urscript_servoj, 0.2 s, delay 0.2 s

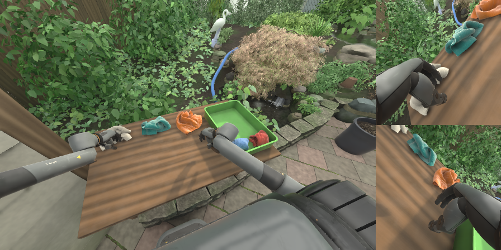R joints -8 42 -19 120 22 -60 24, 490 -267 70, 0 0 -100, 98 18 0, 45, tips 17 16 124, 26 77 125, 6 78 125, -15 78 121. L joints 63 63 -98 89 35 -18 63, 656 227 71, 7 -2 -100, -93 36 -8, 34, tips 17 -22 124, 26 -72 125, 6 -73 125, -15 -73 121. Torso joints 707. Base. Camera 125 -27 681, 64 -23 -73, -33 -94 0
servoj([-0.1415, 0.7296, -0.3279, 2.0999, 0.3804, -1.0447, 0.4116]) # right
rq_move(135) # right
set_thumb([0.017, 0.016, 0.124]) # right
set_index([0.026, 0.077, 0.125]) # right
set_middle([0.006, 0.078, 0.125]) # right
set_ring([-0.015, 0.078, 0.121]) # right
servoj([1.1033, 1.0970, -1.7048, 1.5539, 0.6063, -0.3121, 1.1055]) # left
rq_move(166) # left
set_thumb([0.017, -0.022, 0.124]) # left
set_index([0.026, -0.072, 0.125]) # left
set_middle([0.006, -0.073, 0.125]) # left
set_ring([-0.015, -0.073, 0.121]) # left
set_torso([0.707])
set_base([0.000, 0.000, 0.0000])

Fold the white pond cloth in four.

servoj([-0.1413, 0.7296, -0.3276, 2.0991, 0.3815, -1.0441, 0.4112]) # right
rq_move(136) # right
set_thumb([0.017, 0.017, 0.124]) # right
set_index([0.026, 0.077, 0.124]) # right
set_middle([0.006, 0.077, 0.125]) # right
set_ring([-0.016, 0.078, 0.121]) # right
servoj([1.1807, 0.9576, -1.7518, 1.4008, 0.7529, -0.3271, 1.0537]) # left
rq_move(164) # left
set_thumb([0.017, -0.021, 0.123]) # left
set_index([0.026, -0.073, 0.125]) # left
set_ring([-0.015, -0.072, 0.121]) # left
set_base([0.000, 0.000, -0.0001])
